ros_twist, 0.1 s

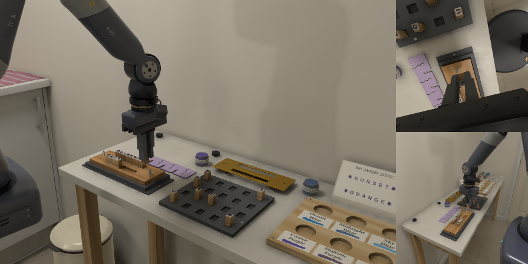R 441 -74 89, 0 -1 -100, -99 -13 0, 13. Camera -95 -801 493, 66 66 -36, 71 -70 1

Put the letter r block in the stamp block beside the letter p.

twist: {linear: {x: -0.042, y: 0.204, z: 0.000}, angular: {x: 0.00, y: 0.00, z: 0.00}}
gripper: {position: 0.007}
